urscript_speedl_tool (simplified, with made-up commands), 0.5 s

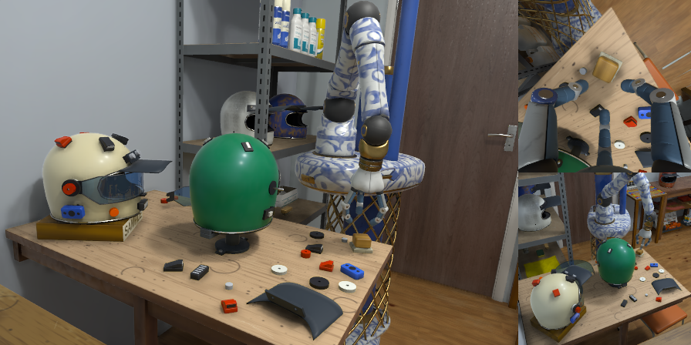R 304 320 972, 0 98 19, -13 18 -97, 56, tips 0 -36 147, 31 18 147, -32 19 147. Base. Camera 429, 1 21 98, 100 -5 0

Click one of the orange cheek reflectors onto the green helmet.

speedl(in_tool([-0.101, 0.059, -0.203, -0.15, -0.01, 0.50]), a=5)
rq_move(190)
set_thumb([0.000, 0.017, 0.000])
set_index([-0.015, -0.008, 0.000])
set_middle([0.011, -0.005, 0.000])
set_base([0.000, 0.000, 0.000])
